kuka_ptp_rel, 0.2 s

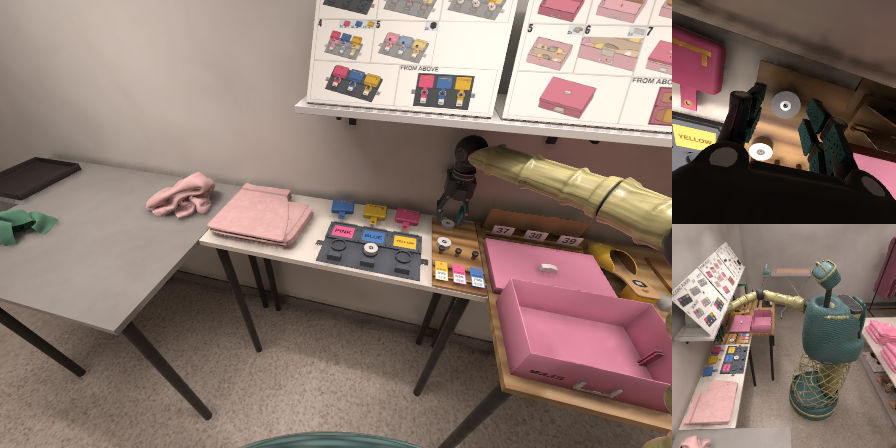R joints 92 44 83 78 93 84 -136, 887 -330 56, 0 0 -100, -19 -98 0, 55. Torso joints 600. Base. Camera 135 5 638, 76 5 -65, 6 -100 0

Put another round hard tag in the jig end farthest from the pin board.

PTP_REL {A1 -0.43, A2 0.03, A3 -0.23, A4 -0.14, A5 -0.19, A6 -0.55, A7 -0.16}
